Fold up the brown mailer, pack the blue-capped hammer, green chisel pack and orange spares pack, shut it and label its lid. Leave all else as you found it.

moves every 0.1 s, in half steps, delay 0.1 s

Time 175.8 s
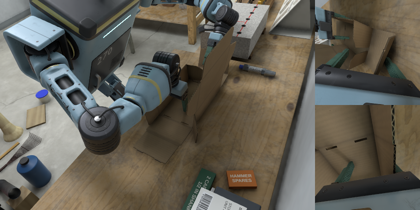C545 R495664411505599509418499557083e450610341 L534650448460570441538572558105e531613553

L475446462492502505500
L469452455487502509500
L466464451485500513500
L466478449485500513500
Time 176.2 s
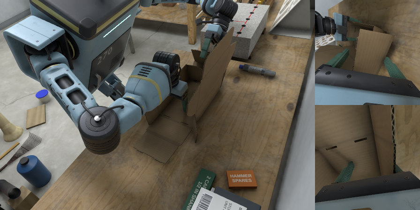C545 R495664411505599509418499557083e450610341 L530638442458565437536576554103e533612549

L471492456487502509500
L477504466489502507500
L488506479
hold
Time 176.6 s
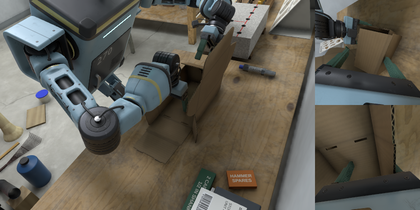C545 R495664411505599509418499557083e450610341 L525636435455559434533580549104e534615545

hold
hold
L506510502502500500478
L509520507506500498460e500492506
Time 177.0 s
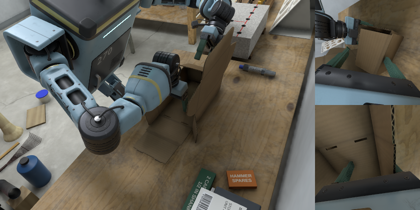C545 R495664411505599509418499557083e450610341 L525637435455559433533580549102e533615546

L509528507517500489460
L506528502528500480471
L502526496538498471500
L505524490545496465497
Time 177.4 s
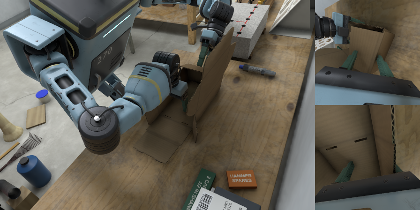C545 R495664411505599509418499557083e450610341 L526642436462573444541568561058e535612544

L509522489545494461500
L513524487543494457496
L519530487540494453500
L523534486534494451497
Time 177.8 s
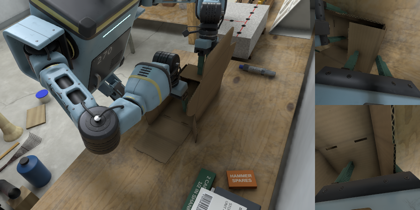C545 R495664411505599509418499557083e450610341 L528647434494596474554525580052e542603524

L525540486524496456500
L523546486513498465497e502496454
L521550490504498474500
L517546493497498484496
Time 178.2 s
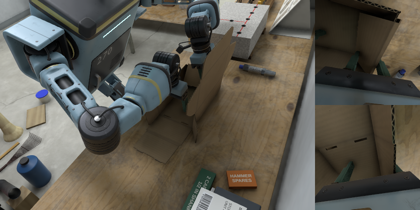C545 R495664411505599509418499557083e450610341 L532656432521597486556500583046e542602513

L510540497496500494500
L506534500498500500496
L506522502
L506512504500500500479
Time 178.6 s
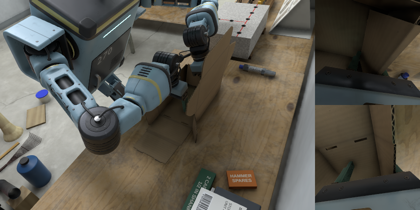C545 R495664411505599509418499557083e450610341 L533662432524596484555500583038e542605514

L509506509
L509502509500502500490
L509502509500500500490
L509500511500500500490
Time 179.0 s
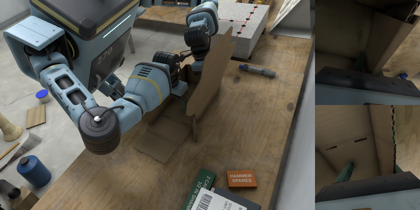C545 R495664411506599509418499557083e450610341 L535662434524596483556501583017e542605517

L507500509502500500492
L508498507502500500492
hold
hold
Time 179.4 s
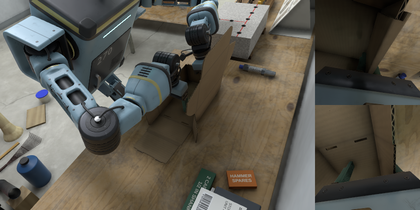C545 R496664411506599509418499557083e450610341 L535662435523596483556501583010e542605518

hold
L504498500502500500495
L504496500
hold
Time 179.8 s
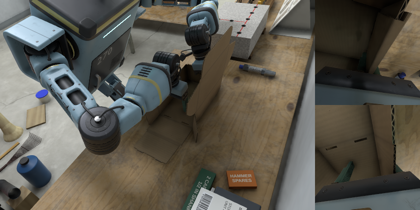C545 R496664411506599509418499557083e450610341 L535662435524596484556500583009e542605517

L504494500
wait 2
L502504500
L502514500
L502524500
L504532500
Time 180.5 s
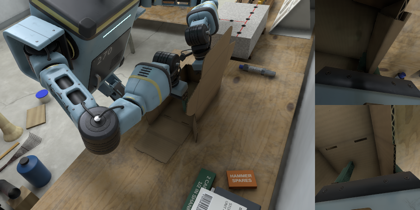C545 R496664411506599509418499557083e450610341 L535662435524596484556500583009e542605517

L504536500
L502538500500500502510
L502540500
L504536500
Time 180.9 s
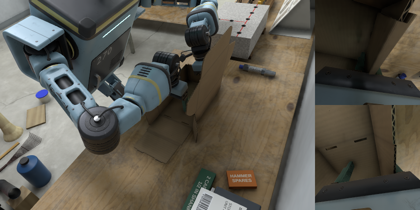C545 R496664411506599509418500557084e450610341 L535663435523596484556500583019e542606517

L506534500
L506534500
L506534500498500496492
hold
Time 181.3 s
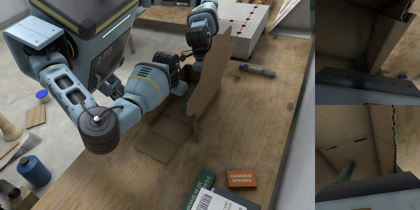C545 R496664411506599509418500557084e450610341 L535664435522596484556501583012e541606518

hold
hold
hold
hold
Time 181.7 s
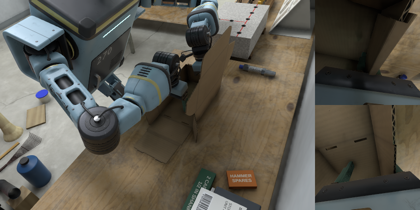C545 R496664411506599509418500557084e450610341 L535664435522596484556501583012e542606517

hold
L506534500
hold
hold
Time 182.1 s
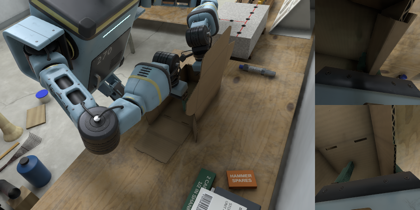C545 R496664411506599509418500557084e450610341 L535663435522596484556501583012e541606517

hold
hold
hold
hold
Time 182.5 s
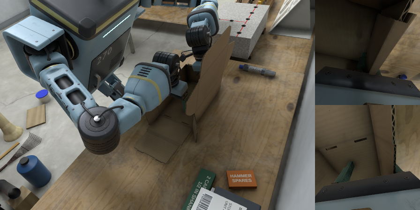C545 R496664411506599509418500557084e450610341 L535663435522596484556501583012e541606517

hold
hold
hold
hold
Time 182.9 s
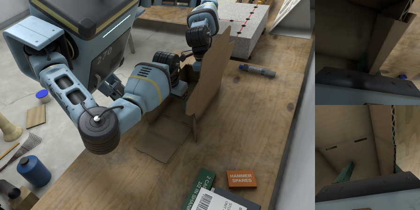C545 R496664411506599509418500557084e450610341 L535663435522596484556501583012e541606517

hold
L506512500498500496540e500498502
L506492500500500498540e502488502
L496486500502500504540e502488498
